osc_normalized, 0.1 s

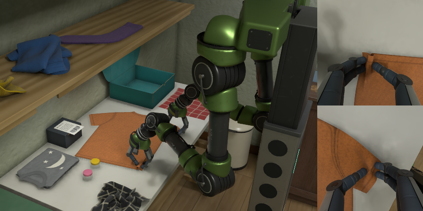R 388 -210 16, 0 0 -100, -94 -34 0, 17, tips 0 -15 142, 12 18 144, -12 18 144. L 415 96 16, 0 1 -100, 98 19 0, 14, tips 0 14 142, 12 -17 144, -12 -17 144. Base. Camera -229 1225 1040, 39 -78 -49, -89 -46 3

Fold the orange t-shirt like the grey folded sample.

[0.007, 0.002, -0.001, 0.000, 0.000, 0.000, 1.00, 0.000, 0.006, 0.000, 0.000, -0.009, -0.001, 0.000, -0.017, -0.001, 0.008, 0.001, -0.001, 0.000, 0.000, 0.000, 1.00, 0.000, 0.000, 0.000, 0.000, 0.006, -0.002, 0.000, 0.013, -0.002, 0.000, 0.000, 0.000]
